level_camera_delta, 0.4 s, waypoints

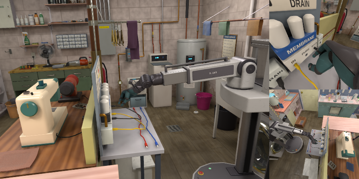R -109 467 1207, -52 80 -30, -48 2 88, 10, tips 15 27 122, 15 68 123, 6 37 87, -9 31 78, -18 32 71. Base. Camera 591, -1 30 96, 100 4 0

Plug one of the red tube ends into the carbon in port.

R550504395496448501500t500500500i500500500m500500500r500500500l501500500 B500500500
